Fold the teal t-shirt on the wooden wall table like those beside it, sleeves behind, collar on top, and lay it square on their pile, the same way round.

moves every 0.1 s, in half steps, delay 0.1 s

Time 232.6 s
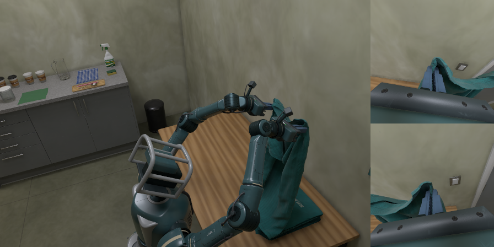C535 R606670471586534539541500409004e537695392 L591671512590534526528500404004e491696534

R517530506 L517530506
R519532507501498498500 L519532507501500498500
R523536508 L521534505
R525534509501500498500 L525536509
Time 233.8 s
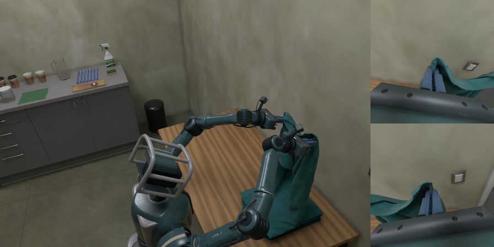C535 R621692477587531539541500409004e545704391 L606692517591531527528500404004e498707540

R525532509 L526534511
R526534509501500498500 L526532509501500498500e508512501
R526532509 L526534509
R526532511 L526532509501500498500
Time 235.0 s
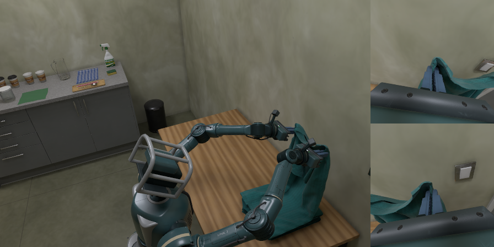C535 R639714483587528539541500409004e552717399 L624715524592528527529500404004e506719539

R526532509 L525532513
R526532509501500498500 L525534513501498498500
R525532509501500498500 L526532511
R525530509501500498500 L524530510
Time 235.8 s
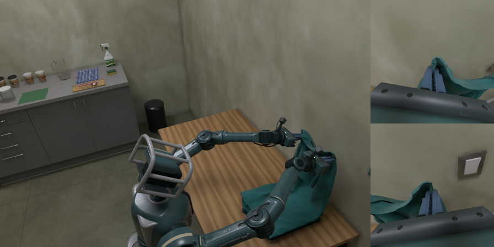C535 R649727487588526539541500409004e555725407 L634727529592526529530500405004e512727535

R511512504 L511512506
R508510503 L509510503
R506508502500502500500 L506508502500498500500
R504504501 L503504503
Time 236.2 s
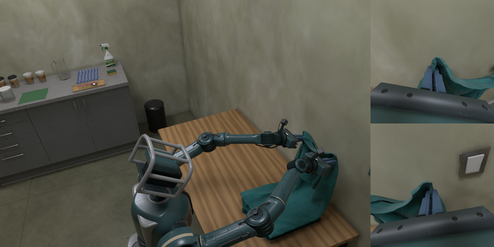C535 R651729488588526539540500409004e555726409 L636729529592526529530500405004e513729533

L501502503
L500500500
hold
hold
hold
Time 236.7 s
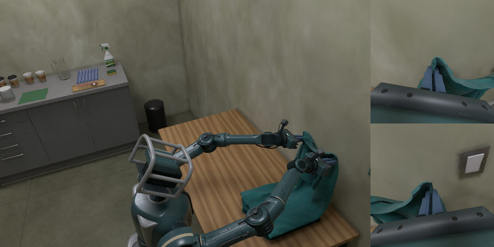C535 R652729488589526538540500408004e555727410 L636730530592526529530500405004e513729533

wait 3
R499502497 L499500502
R499504496 L497500503
R498504493 L494504506
R497506490499502502500 L491506507502498501500
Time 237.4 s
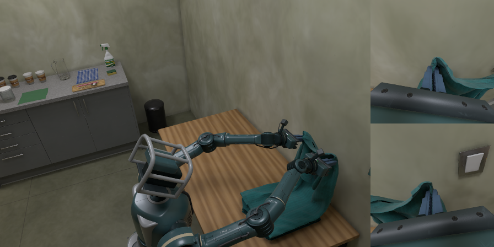C535 R651730487589526538540500408004e555727408 L635730530592526529530500405004e513729534

R496508486 L488508511
R496510486499502502500 L486510510499496502500
R494512485499502502500 L483512511
R490514486499504502500 L483514507499496502500
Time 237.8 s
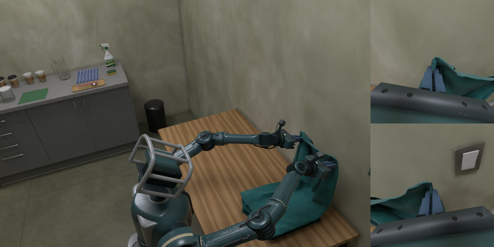C535 R651732485589527537538500408004e556727406 L633732532591527531532500405004e512729537

R489514488 L483514505
R489514490 L484514503499498502500
R489514490499502502500 L484514503
R486514491 L483514500499498502500e488496515
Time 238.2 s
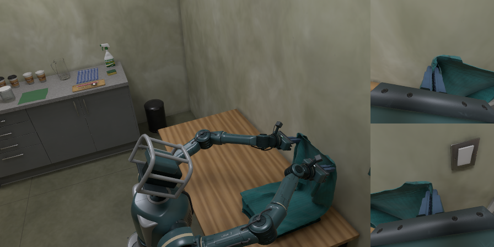C535 R648735482589528535537500407005e556726402 L629735533590528532534500406004e509730541

R486512491 L483514500e489494513
R488514492 L484512499
R490512492 L486512497
R489512494499500502500 L489510500
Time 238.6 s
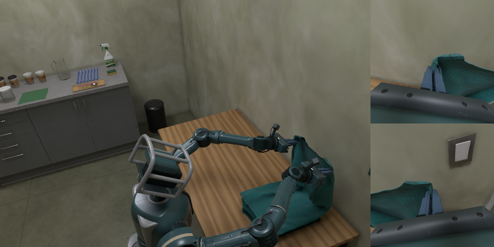C535 R646738480589528534536500407005e556727398 L626738533590528533534500406004e507729544

R491508495 L492508499
R495506496 L492506497
R497504497
L497502501
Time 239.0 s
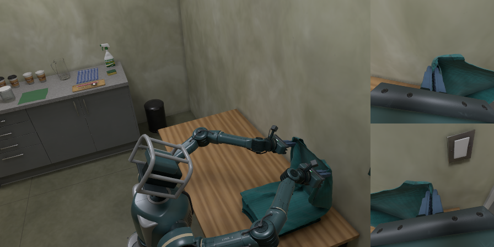C535 R644740479589529534536500407005e557727395 L624739532590528533534500406004e506730546

R498500499
L497500501500498500500
hold
R500500500 L500500500
hold
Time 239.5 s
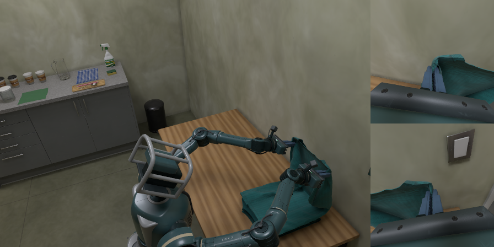C535 R644740479589529534536500407005e557727395 L624740532590529533535500406004e506730546

hold
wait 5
R498500499500502500500 L499500502499498502500
R496502499 L497502501
R494504498500502500500 L494504498
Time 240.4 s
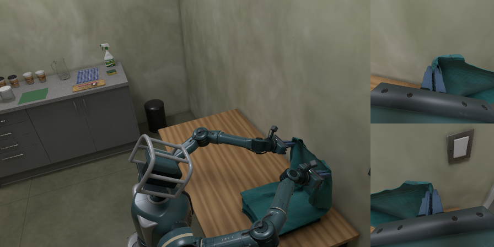C535 R643740479589529534535500406005e557727395 L624740532589529534535500406004e506730546

R493508495 L491508497498500499500
R489512494 L488512498
R485516495 L487514495
R483518494 L483518494
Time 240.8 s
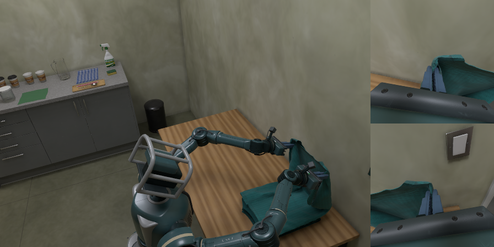C535 R641742479590529533535500406005e557727394 L622742532590530533535499406004e505730548

R481520493499500502500 L479520495499498502500
R477522492 L475522493
R474524491 L474524491
R470530490499500502500 L472530490499500502500
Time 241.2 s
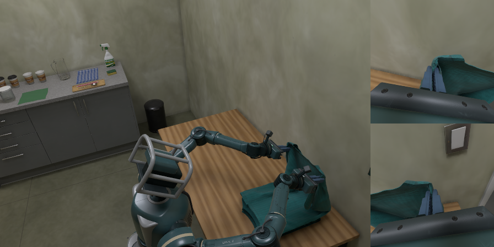C535 R637746477589530533535500406005e557728391 L617746530589530533535499406004e503731551

R470532490 L470532490
R468534489e498502480 L467532491
R468534489499500502500e499502485 L468534489499500502500
R468532489 L468534489e489504513
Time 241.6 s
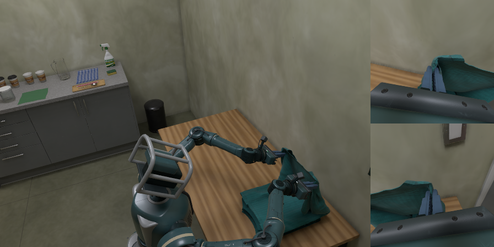C535 R630754475589531533535500406005e557730386 L610753528589531533535499406004e501734554

R468534489499500502500 L468532489499498502500
R468534489499500502500 L468532489
R467534491 L468534489499500504500
R470534490499500502500 L467534491
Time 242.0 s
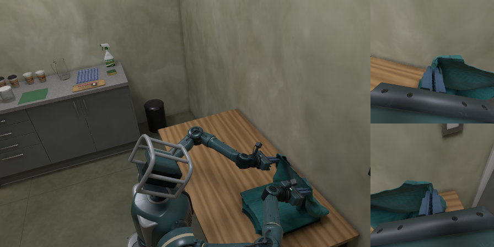C535 R623761472589532533535500406005e557731382 L603761525589533533535499406004e498735557

R470534490 L467534491
R467534491499500504500 L468534489499498502500
R468534489 L468532489
R468534489 L468532489e493506508
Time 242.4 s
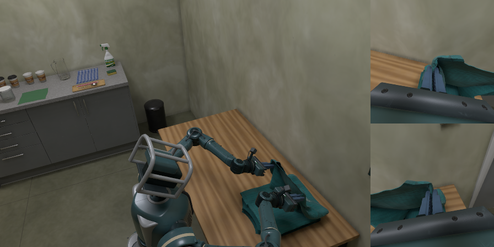C535 R616768470588534533535500406005e557734379 L596768523588534533535499406004e496738560

R468534489497500501500 L468534489499500502500
R468534489 L470532490
R467532491499500502500 L467534491499500504500
R467534491 L467534491
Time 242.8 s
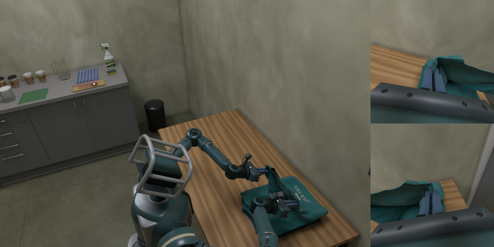C535 R608776467588535532535500406005e557738377 L588776520588536532535499406004e495742562

R468534489499500504500 L468534489499498502500
R468534489 L468534489499498502500
R468534489 L468534489501500504500
R470536490499500502500 L470534490e499510502
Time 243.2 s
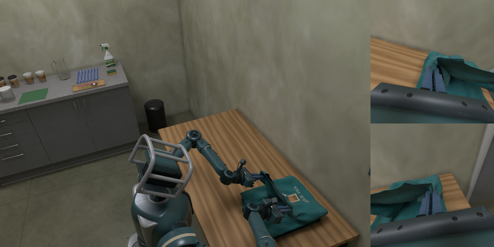C535 R601784465587537532535500406005e557741376 L581783518587538532535500406004e494745563

R470534490499500504500e501508503 L470534490499498502500e500510500
R469536491e502486513 L470536490499498502500e501512498
R471534492499500502500e501460528 L472536490499500502500e504496495
R473532493e500446538 L474534489499500504500e510476489
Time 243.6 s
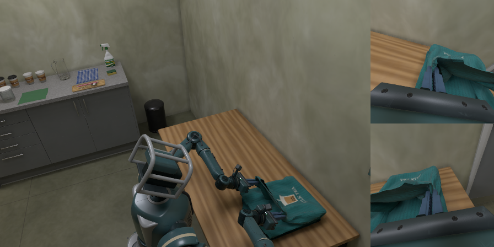C535 R595791463587538532535500406005e557741376 L576790516586539532535500406004e494747563

R477530492499500502500e498448544 L476530490e514468484
R479528493e495454545 L479530493e516470484
R483524494499500502500e496462543 L483526494499498502500e515474482
R485522495e494470540 L485522495e516478484
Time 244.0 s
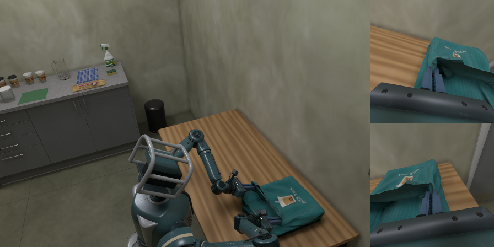C535 R590797462586539532535500406005e557731385 L571797514586540532535500406004e497742560

R487518495499500502500e496476537 L487518495499500502500e510482484
R491514497e496482528 L491516497e508488488
R494510498499502502500e497488522 L492512497e508490490
R496508499e497494514 L494508498e506494494
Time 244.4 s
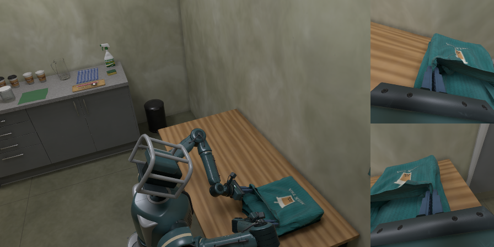C535 R588801461586540531534500406005e556725394 L568801514586541532535500406004e500738556

R496506499e499496510 L496504499e503496497
Le500498500
L500502500
hold
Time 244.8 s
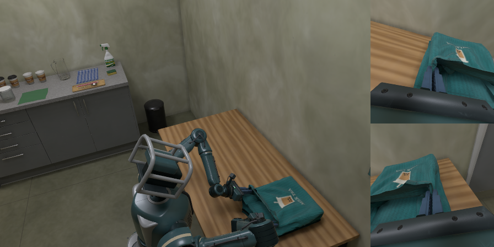C535 R588802461586540531534500406005e556724395 L568801513586541532535500406004e501737555

hold
hold
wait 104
R496504499499498502500e496484518 L497506501e503490492
R495508496e491472533 L496510501e507482486
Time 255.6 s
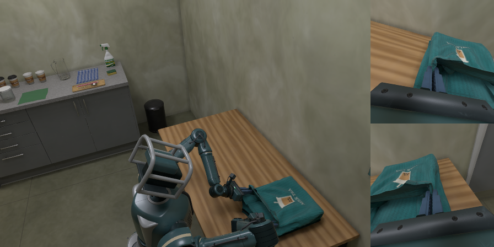C535 R587802460586541531534500406005e555723396 L568802513586541532535500406004e501737555

R495510496e492482529 L496512501e510482484
R497512497500500500522 L496512501497500501522e506488487
Le502492494
L500502500500500500500
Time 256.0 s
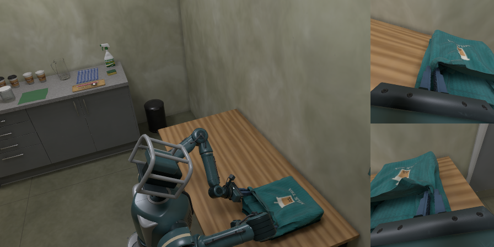C535 R587804460586541532535500406021e554721400 L567804514586541531535499406018e502734552

L500500500
hold
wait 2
L498500499
R498500499
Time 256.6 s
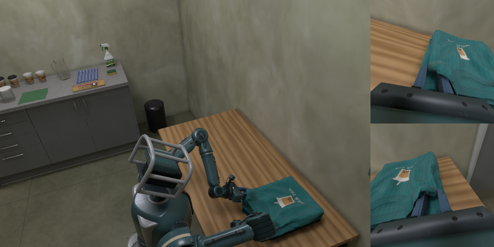C535 R587804460586541532535500406027e554721400 L567804514586541532535500406026e503734552

R494500498499500502500 L494500498499500502500
R491502497 L491500497
R487500495499498504500e501502490 L487500495499500504500
R484500492e502504482 L485500495498500506500
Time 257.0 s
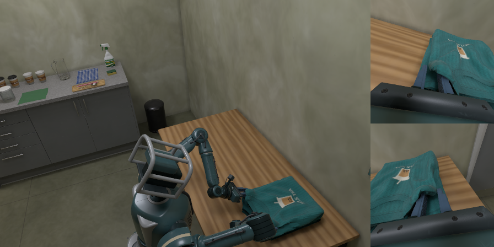C535 R585804459585543532535500406027e554721399 L565804513585543531535500406026e502734553

R482500492498500506500e503504478 L481498493498500506500
R478500490497500508500e502504477 L477498492498500506500
R474496491497500509500e502506471 L472496490497500508500
R470496488497500509500e502512465 L469496491496500511500
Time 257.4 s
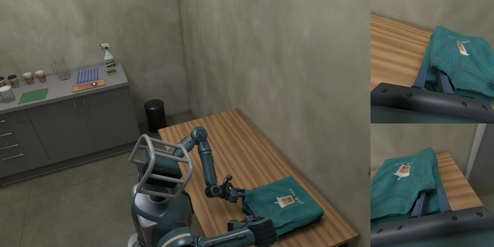C535 R581804457583546532536500407027e555722395 L561804512583546531535500406026e502733553

R467496486496500511500e503514461 L467496493496500511500
R465496484495500513500e501514460 L463496491496500511500
R466494482494500513500e499512460 L461494491495500513500
R464494481494500513500e499512460 L460492493493500514500
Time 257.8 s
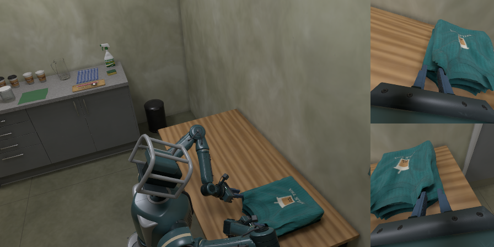C535 R573803454578556529535500407027e555725385 L552803509578555529535500406026e499729555

R464492481495500515500e497510454 L461490495492500516500
R467490480494500517500e494506458 L461490497494500517500
R470488477493500519500e488494462 L462488500494500517500
R472484476493500519500 L463484502493500519500
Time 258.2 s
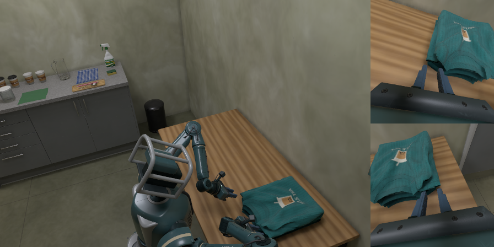C535 R566801450571565527536500407027e554726378 L544801509571565526535500406026e495726557

R476480472493500519500 L462482506493500519500
R476478471493500521500 L461478508493500521500
R480474467492502523500 L462474512492500523500e441470524
R480470466492500523500 L461472516492500523500e435470524
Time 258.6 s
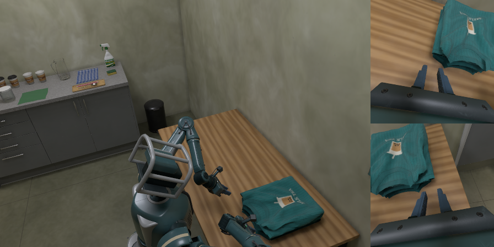C535 R560796443559577522535500406027e548720366 L535796511559578522535500406026e483719563

R484470467492500523500 L464470517493500521500
R486472468493500521500 L469472515493502521500
R489476471493500519500 L474476514493502519500
R491478476495500515500 L476478513495500515500
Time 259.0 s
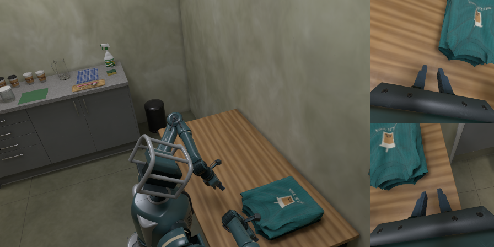C535 R557790436548586519536500407027e542717357 L529790514548586517534500406026e472716567

R494482481494500513500 L483482513496498511500
R496486486495500509500 L488486511497498509500
R498490489498502506500 L491492507497500508500
R498494493499502504500 L494494504
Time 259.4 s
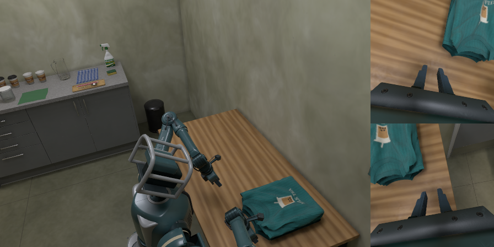C535 R556786433541590516536500407027e538717352 L525786516541590515535499406026e465716570

L497498503499500502500
R500500500
hold
hold
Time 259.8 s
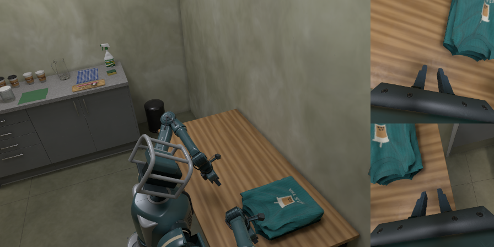C535 R556786432540591515535500406027e537717351 L524786516540591514535499406026e463716570

hold
hold
L501500498
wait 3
R499498497499500502516 L499498502499500502516
R500496494499500504531 L497496503499500504531
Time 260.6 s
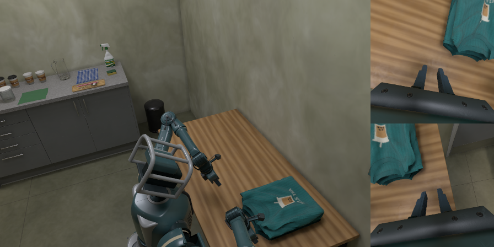C535 R556786432540591515535500406027e537717351 L525786516539591514535500406027e464716570

R500492489498500506500 L491492507499500504500
R497488484497500508538 L486488510497500508533
R495482479496500511500 L480484514496500511500
R494478475495500515535 L479480518495500513531
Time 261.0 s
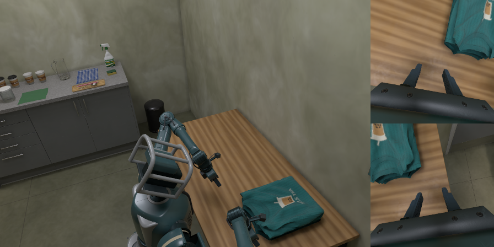C535 R556784430536592514535500406053e536718348 L523784518536592513535499406058e461717571

R494476468492500516500e480500478 L476476521495500515500e466502507
R493474466492500516533 L473474522493500519528
R491472465493500519500 L471474524493500519500
R491472465493500519521 L471472524493500519517
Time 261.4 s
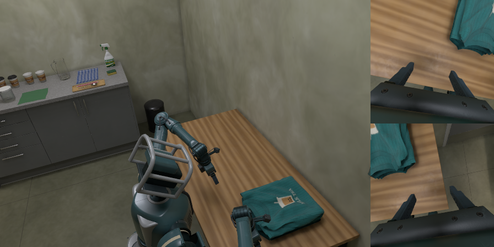C535 R554779423525596509535500406089e532719344 L517779522525596509535500406094e454718573

R493472464493500519500 L469472523493500519500
R493474464493500519500 L471474522493500519500
R492476468494500517500 L474476521496500518500
R495478473493500514500 L476478519497500516500
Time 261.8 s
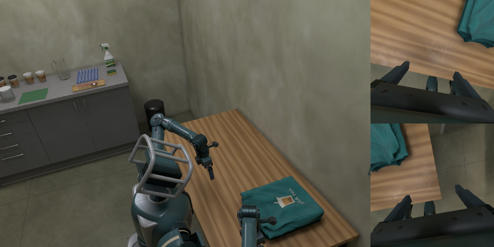C535 R552773415511599505535501406110e529721340 L511773527511599503535499406110e448721575

R495482477494500513500 L480482516496500511500
R496486482494500511500 L485486512497500509500
R498492487497500508500 L490492509497500508500
R501496492499500504500 L496496505
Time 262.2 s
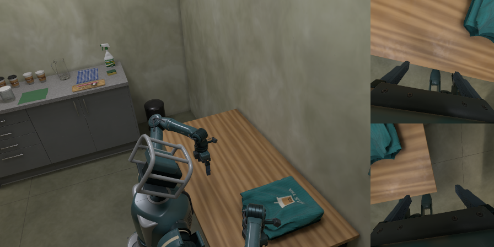C535 R551769410501600500535500406110e528722339 L506769530502600500535500406110e445722575

R499498497 L497498503
hold
L500500500
hold
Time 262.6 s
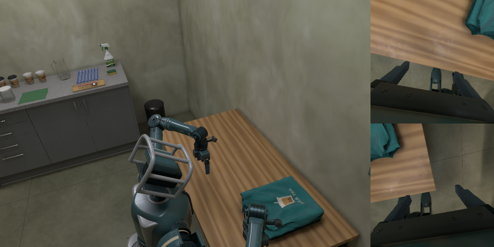C535 R551768409500600500535500406110e527722338 L506768531501600500535500406110e445723576

hold
hold
hold
hold
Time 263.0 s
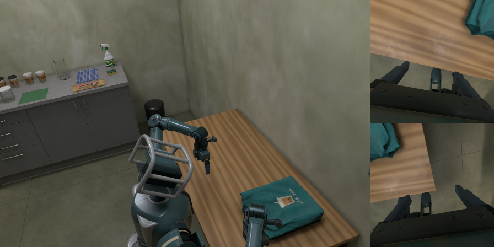C535 R551768409500600500535500406110e527722338 L506768531501600500535500406110e445723576

hold
hold
hold
hold
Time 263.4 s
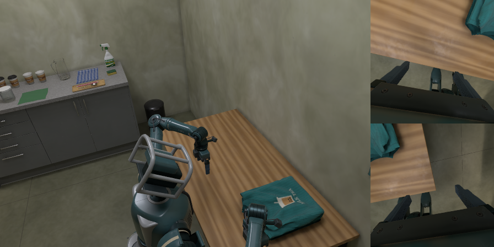C535 R551768409500600500535500406110e527722338 L506768531501600500535500406110e445723576

done
